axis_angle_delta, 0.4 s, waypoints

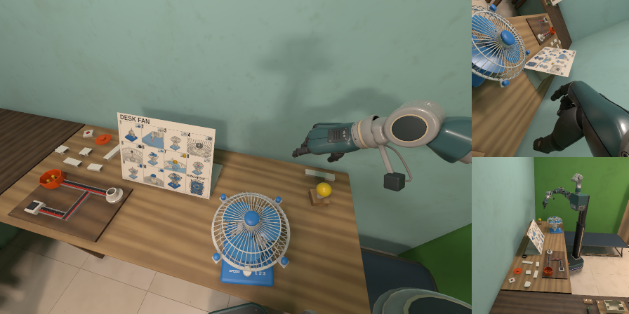R 424 -289 334, 39 -14 -91, 35 93 1, 55, tips 15 -1 125, 15 94 125, 6 44 74, -10 40 66, -22 39 59. Base. Camera 128 -20 724, 65 -12 -75, -19 -98 0

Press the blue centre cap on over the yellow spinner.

done
